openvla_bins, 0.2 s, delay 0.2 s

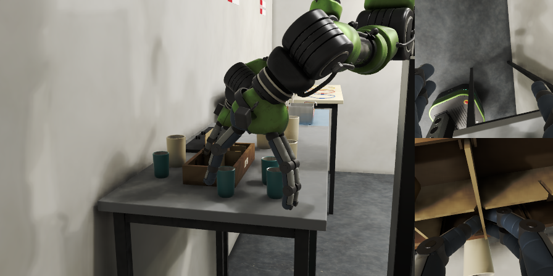R 14 40 1235, -43 87 24, -28 12 -95, 0, tips 0 -9 145, 12 6 147, -12 8 146. L 65 75 677, -12 98 17, -86 -19 47, 122, tips 0 70 146, 12 -69 147, -12 -69 147. Base. Camera 355, -2 -98 -21

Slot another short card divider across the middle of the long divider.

128 124 127 128 128 128 21 128 124 128 128 133 128 128 132 128 120 121 158 119 181 157 176 128 122 128 128 134 128 128 134 128 128 128 128
